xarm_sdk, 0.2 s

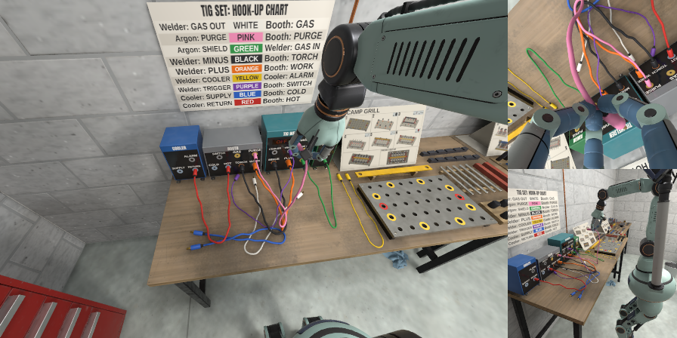R 389 13 369, 27 -1 -96, 89 38 25, 1, tips 0 -4 147, 14 7 146, -4 4 148. Base. Head -8 46. Camera 52 199 685, 69 -10 -72, -14 -99 0
arm.set_servo_cartesian([388.7, 13.1, 369.1, 165.7, 6.5, 111.4])
arm.set_gripper_position(6)
arm.move_thumb(0.0, -4.4, 146.8)
arm.move_index(13.6, 7.3, 146.4)
arm.move_middle(-3.5, 4.3, 148.4)
base.move(0.0, 0.0, 0.0)
head.move(-7.9, 46.0)

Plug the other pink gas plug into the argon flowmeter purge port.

arm.set_servo_cartesian([394.4, -44.2, 362.1, 165.9, 7.1, 111.3])
arm.set_gripper_position(216)
arm.move_thumb(0.0, 22.4, 127.9)
arm.move_index(-18.2, -11.1, 120.6)
arm.move_middle(30.4, -17.9, 115.3)
base.move(0.2, 0.0, 0.0)
